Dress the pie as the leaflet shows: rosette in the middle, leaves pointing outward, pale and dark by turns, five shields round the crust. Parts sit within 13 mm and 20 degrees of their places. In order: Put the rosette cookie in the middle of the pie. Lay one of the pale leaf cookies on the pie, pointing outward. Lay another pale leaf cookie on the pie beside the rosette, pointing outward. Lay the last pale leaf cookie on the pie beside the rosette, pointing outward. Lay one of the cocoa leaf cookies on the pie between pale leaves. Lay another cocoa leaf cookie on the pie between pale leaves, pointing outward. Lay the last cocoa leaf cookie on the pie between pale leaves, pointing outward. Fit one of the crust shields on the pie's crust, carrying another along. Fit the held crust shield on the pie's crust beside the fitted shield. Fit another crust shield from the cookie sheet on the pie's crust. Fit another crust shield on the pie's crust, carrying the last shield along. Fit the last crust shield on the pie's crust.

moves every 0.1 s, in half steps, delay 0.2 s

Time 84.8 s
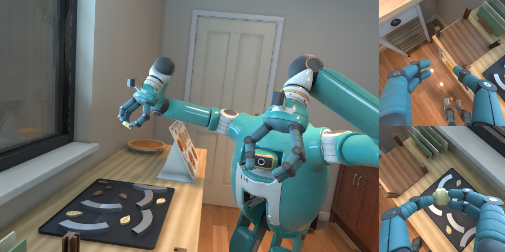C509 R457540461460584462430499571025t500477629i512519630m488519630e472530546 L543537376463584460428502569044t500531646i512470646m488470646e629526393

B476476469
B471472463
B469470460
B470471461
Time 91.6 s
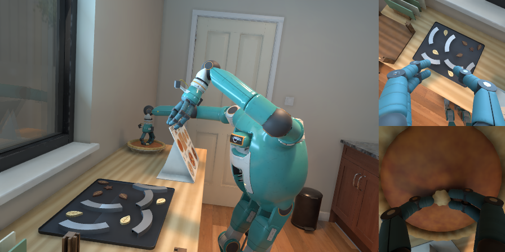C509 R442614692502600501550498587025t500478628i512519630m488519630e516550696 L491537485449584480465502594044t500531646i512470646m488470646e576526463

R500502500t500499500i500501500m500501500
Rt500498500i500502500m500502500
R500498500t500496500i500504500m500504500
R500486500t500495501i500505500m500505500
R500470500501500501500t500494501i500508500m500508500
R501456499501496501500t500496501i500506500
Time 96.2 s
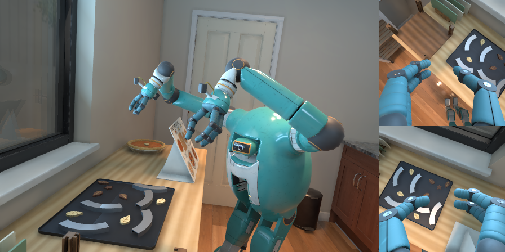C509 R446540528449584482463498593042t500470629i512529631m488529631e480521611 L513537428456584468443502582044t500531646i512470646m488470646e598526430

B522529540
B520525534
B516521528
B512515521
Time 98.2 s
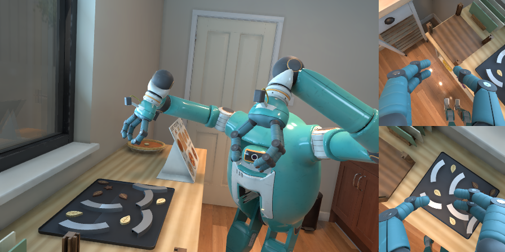C509 R458557466464591480447497585042t500470629i512529631m488529631e473527549 L538537389463584460429502571044t500531646i512470646m488470646e624526405

R504596485510500483500
R503596488511500484500
R502594490511500484500
R500594491510500483500
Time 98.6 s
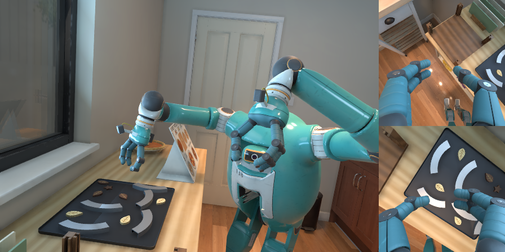C509 R460579462476596488447498584042t500470629i512529631m488529631e473536543 L538537389463584460429502571044t500531646i512470646m488470646e624526405

R501596493510500483500
R499596494509500485500
R498594496509500485500
R498580496509500485500
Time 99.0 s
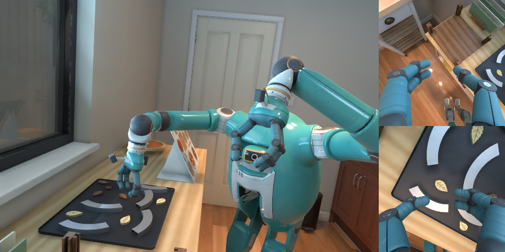C509 R460600461489599496446498584042t500470629i512529631m488529631e475546538 L538537389463584460429502571044t500531646i512470646m488470646e624526405

R499562498506500489500
R499534498502500495500
R500512500
hold
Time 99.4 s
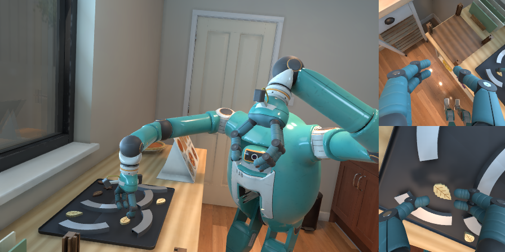C509 R460616460499600502446498584042t500470629i512529631m488529631e478554532 L538537389463584460429502571044t500531646i512470646m488470646e624526405

hold
R499508503500484500500
R498516505502468499500
R498518505503464501500
R500518500501466502500
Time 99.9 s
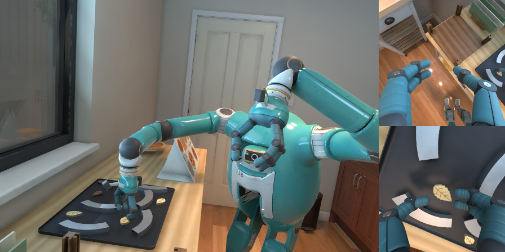C509 R460617460499600501445498583042t500470629i512529631m488529631e479555532 L538537389463584460429502571044t500531646i512470646m488470646e624526405

R500518500500478500500
R500518500
R500516500
R500512500
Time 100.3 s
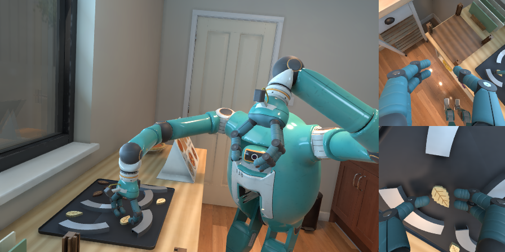C509 R460621461498600502425497566042t500470629i512529631m488529631e479557532 L538537389463584460429502571044t500531646i512470646m488470646e624526405

hold
hold
R498504501500500500500
hold
hold
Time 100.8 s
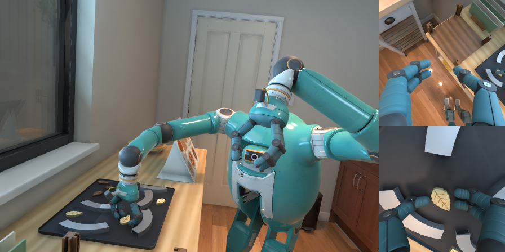C509 R460624461498600502424498566041t500470629i512529631m488529631e479558532 L538537389463584460429502571044t500531646i512470646m488470646e624526405

Rt500500501
hold
Rt500499502
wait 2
R501504502
hold
Rt500505501i500495500m500495500
Rt500512500i500488500m500488500
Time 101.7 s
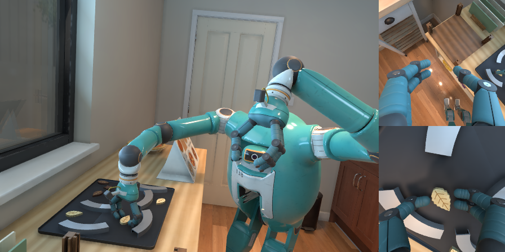C509 R460623461499600501424498565041t500471629i512528631m488529630e479558532 L538537389463584460429502571044t500531646i512470646m488470646e624526405

Ri500488500m500488500
Rt500506500i500495500m500497500
Rt500496499i500500499
Rt500498498i500498498m500498498
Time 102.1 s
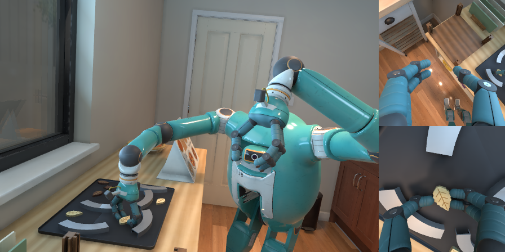C509 R460623461498600501424498565027t500477630i512521632m488522632e479558532 L538537389463584460429502571044t500531646i512470646m488470646e624526405

R498502501t500499498i500497498m500497498
R500490500t500503499i500496499m500496499
R500474500t500504500
R500456500497500503500
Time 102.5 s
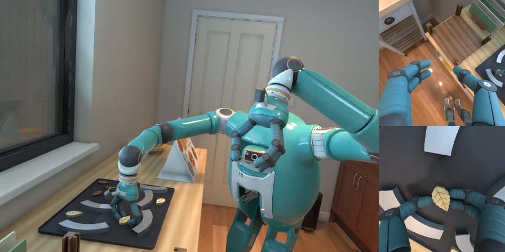C509 R460623461498600502424498565028t500475628i512520630m488521630e479558532 L538537389463584460429502571044t500531646i512470646m488470646e624526405

R501442502493500505500t500504499
R502422504491500508500i500496499m500497499
R502406504488500512500
R500398504484500513500
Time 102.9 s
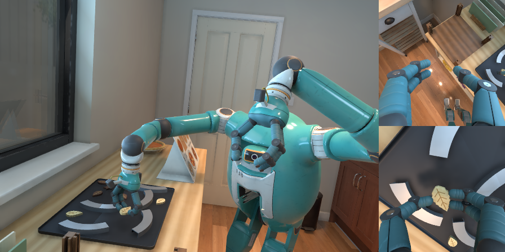C509 R460613461495600498424497565027t500476629i512520630m488520630e477554535 L538537389463584460429502571044t500531646i512470646m488470646e624526405

R501396506484500513500
R499396507486500513500
R499398507486500513500
R500398509483500512500
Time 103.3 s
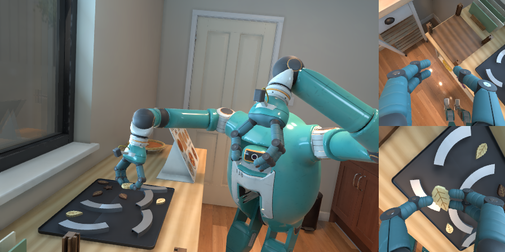C509 R460593462486598488425497566027t500476629i512520631m488520630e473543543 L538537389463584460429502571044t500531646i512470646m488470646e624526405

R497396512484500513500
R495396513484500513500
R494398516484500513500
R492400523486500513500
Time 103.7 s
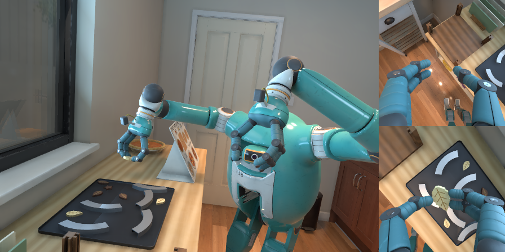C509 R459566464475593475425497566027t500476629i512520631m488520630e472534550 L538537389463584460429502571044t500531646i512470646m488470646e624526405

R488406532486500513500
R481428547486500513500
R477452553487498510500
R485476535493498505500
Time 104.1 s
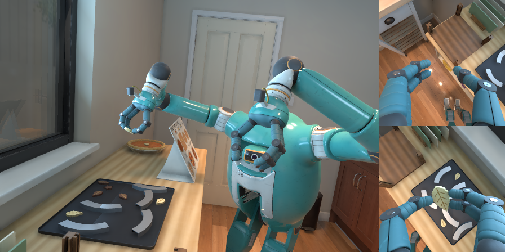C509 R456545470466587464425498566027t500476629i512520631m488520630e472525557 L538537389462584460429502571044t500531646i512470646m488470646e624526405

hold
hold
hold
hold
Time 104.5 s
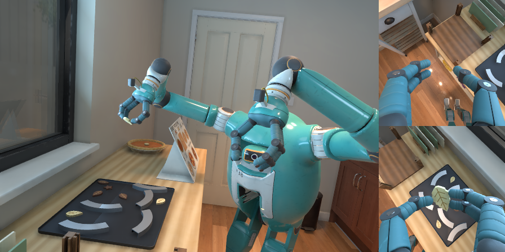C509 R454540476463584460425498566027t500476629i512520631m488520630e471523566 L538537389463584460429502571044t500531646i512470646m488470646e624526405

hold
R498502501
hold
hold
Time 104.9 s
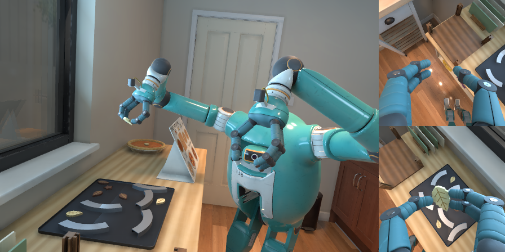C509 R454540476463584460425498566027t500476629i512520631m488520630e471523566 L538537389463584460429502571044t500531646i512470646m488470646e624526405

hold
B499499499
B497496494
B492491486
B485485477
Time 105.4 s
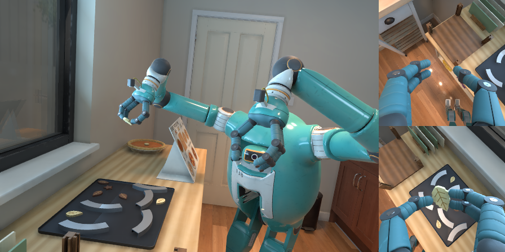C509 R453540476463584460425498566027t500476629i512520631m488520630e471523567 L538537389462584460429502571044t500531646i512470646m488470646e624526405

B479479468
B475475461
B472472455
B469469451
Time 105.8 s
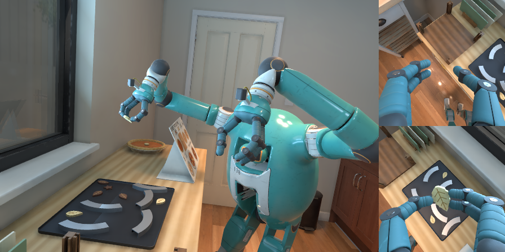C509 R450541494460584463429498571027t500476629i512520631m488520630e474523583 L528537402460584463434502575044t500531646i512470646m488470646e616526412

B467467449
B467467448
B468468449
B469470452
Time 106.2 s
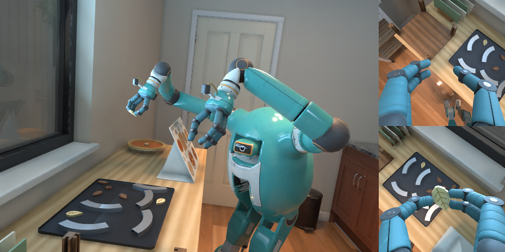C509 R446541536455584469441498580027t500476629i512520631m488520630e483523620 L510537433455584469446502584044t500531646i512470646m488470646e598526430

B472473457
B477477463
B482482470
B487487479
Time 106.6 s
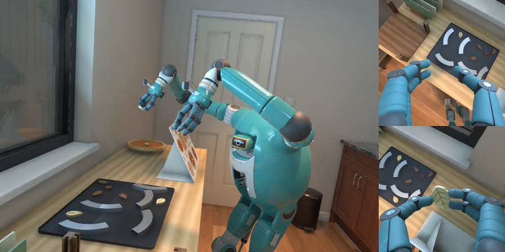C509 R450540578451584476453498588027t500476629i512520631m488520630e498523656 L498537467451584476459502591044t500531646i512470646m488470646e584526450

B493492488
hold
hold
hold
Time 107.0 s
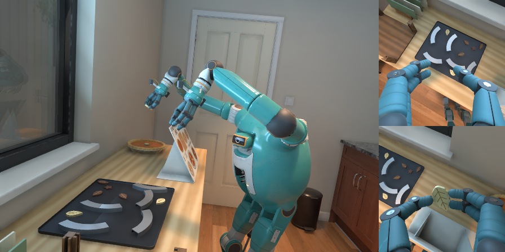C509 R453540597450584479459498591027t500476629i512520631m488520630e507523672 L493537483449584480465502594044t500531646i512470646m488470646e578526460

hold
hold
hold
hold
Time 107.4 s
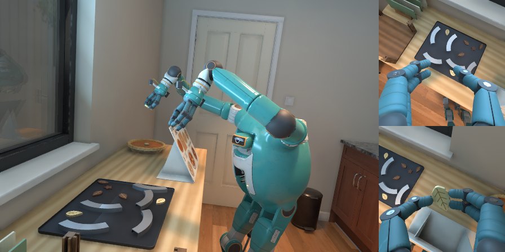C509 R453540596450584480459498591027t500476629i512520631m488520630e507523671 L493537482449584480465502594044t500531646i512470646m488470646e578526460

hold
R496500537503494497500
R493502577507490493500
R491506597508488491500
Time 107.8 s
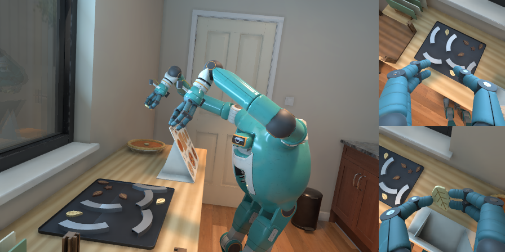C509 R453540597450584480459498591027t500476629i512520631m488520630e507523671 L493537482449584480465502594044t500531646i512470646m488470646e578526460

R490510601508486491500
R490512601509484492500
R492516600509484492500
R490520601509486490500
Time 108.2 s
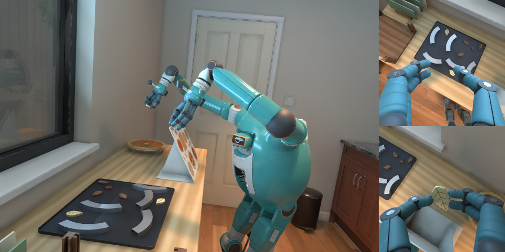C509 R452541613455587480452496588027t500476629i512520631m488520630e514524683 L493537483449584480466502594044t500531646i512470646m488470646e578526460

R490522601509486490500
R490526598509486492500
R491528597509486492500
R490530595511486491500
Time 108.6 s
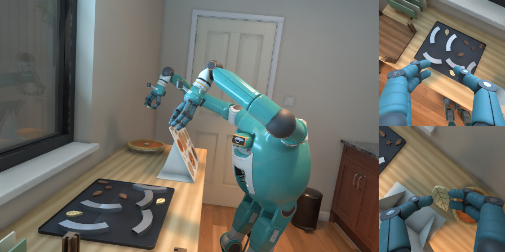C509 R450545636464591481442494581027t500476629i512520631m488520630e521524693 L493537483449584480466502594044t500531646i512470646m488470646e578526460

R490534595509486490500
R491540594508484491500
R491544591509484492500
R491548588509486492500
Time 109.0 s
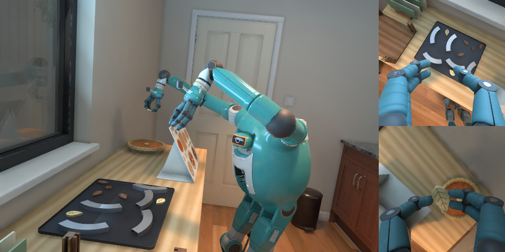C509 R447553660473595484432493573027t500476629i512520631m488520630e526525699 L493537483449584480466502594044t500531646i512470646m488470646e578526460

R491554586511486491500
R491558583511486491500
R492564578509486492500
R493570574509486492500i500496498m500498500
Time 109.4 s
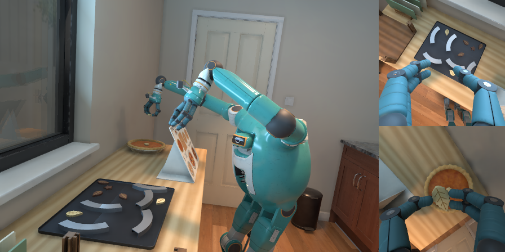C509 R446564680481597488424493564027t500476629i512520631m488520630e528527700 L493537483449584480466502594044t500531646i512470646m488470646e578526460

R494576567509484492500
R492582557509484492500
R493586550509486492500
R495592539509486492500
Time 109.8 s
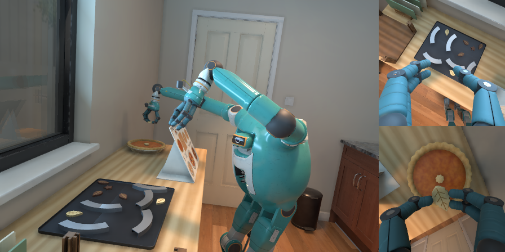C509 R445577695487599492417494556027t500476629i512520631m488520631e525533699 L493537483449584480466502594044t500531646i512470646m488470646e578526460

R497594527509486492500
R497584516508488494500
R496568507505490494500
R499538501504494496500
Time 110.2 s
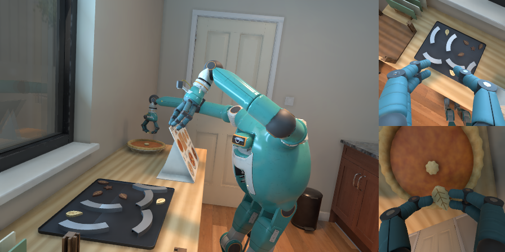C509 R444599706495600498411496544027t500476629i512520631m488520631e520541696 L493537483449584480465502594044t500531646i512470646m488470646e578526460

hold
hold
hold
hold
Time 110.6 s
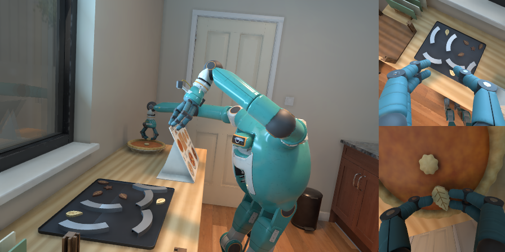C509 R443609707498600501408498540027t500476629i512520631m488520631e518546693 L493537483449584480465502594044t500531646i512470646m488470646e578526460

hold
R499500499
hold
hold
hold
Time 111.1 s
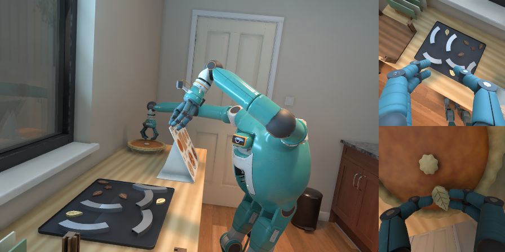C509 R443609707498600501408498540027t500476629i512520631m488520631e518546693 L493537483449584480465502594044t500531646i512470646m488470646e578526460

R501510501499500501500
R501522501
R501524501
R500520500
R500516500
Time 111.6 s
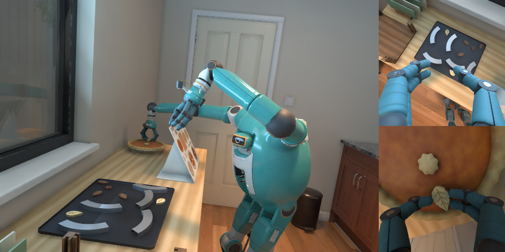C509 R443611707498600501408497540027t500476629i512520631m488520631e518547693 L493537483449584480465502594044t500531646i512470646m488470646e578526460

R500512500
hold
hold
R500500500
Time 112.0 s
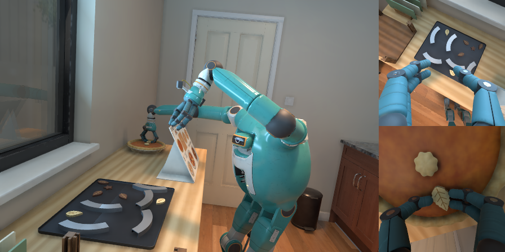C509 R444615707498600501408498540027t500476629i512520631m488520631e518548693 L493537483449584480465502594044t500531646i512470646m488470646e578526460

hold
Rt500503499i500497499
Rt500501500i500499500m500499500
R500502500t500499500i500501500m500501500
R500500500t500498500i500502500m500502500
R500496500t500496500i500504500m500504500
R500486500t500495501i500504500m500505500
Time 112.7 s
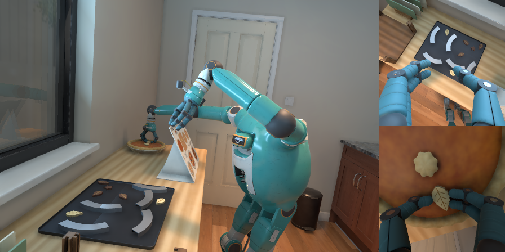C509 R444615707498600501408497540028t500475630i512520631m488520631e518549693 L493537483449584480465502594044t500531646i512470646m488470646e578526460

R500474500t500496500i500507500m500507500
R501460499499502501500
R501448496497506503500
R501430493496510504500
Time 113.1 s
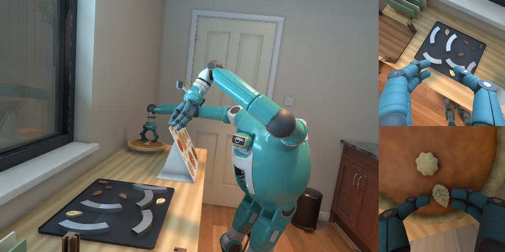C509 R444612707498600501408498540038t500470630i512525631m488526631e518547693 L493537483449584480465502594044t500531646i512470646m488470646e578526460

R502416489493512507500
R503406481492514509500t500501500
R504404474492516509500
R505406464491516508500e519456512
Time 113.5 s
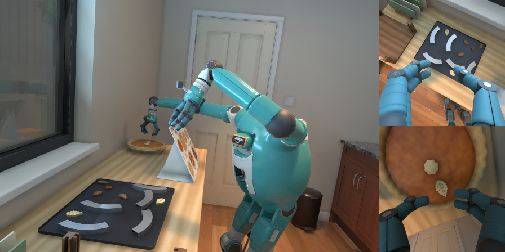C509 R444597705494600498411495546042t500469629i512529631m488529631e522540697 L493537483449584480465502594044t500531646i512470646m488470646e578526460

R506410457492516506500
R506414449493516507500
R505418440492516509500
R506426433491516508500
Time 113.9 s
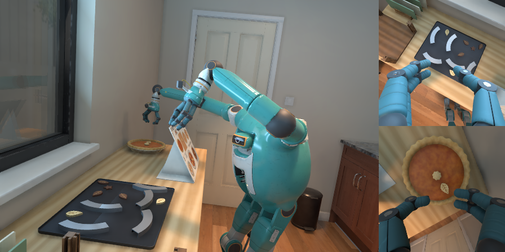C509 R444576698487599493418493557041t500470629i512529631m488529631e526531700 L493537483449584480465502594044t500531646i512470646m488470646e578526460

R507432426491516508500
R508440419491514508500
R509446414492514509500
R509454412492516509500
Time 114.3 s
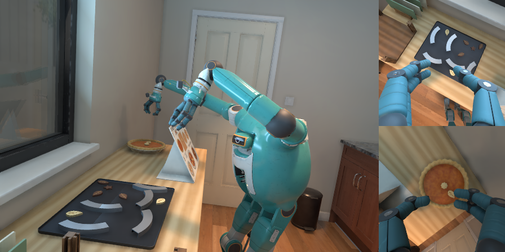C509 R446559683479597489427492567041t500470629i512529631m488529631e528526700 L493537483449584480465502594044t500531646i512470646m488470646e578526460

R509460409491516508500
R507466405491516508500
R509470403492516509500
R510476402492516509500
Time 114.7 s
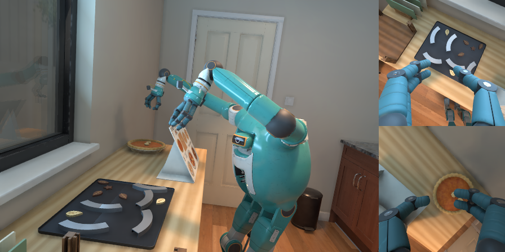C509 R448548663471595486435491576041t500470629i512529631m488529631e527524699 L493537483449584480465502594044t500531646i512470646m488470646e578526460

R510480402491516508500
R508484400491514508500e473492468
R508488400492514509500e471494463
R510490399492516509500
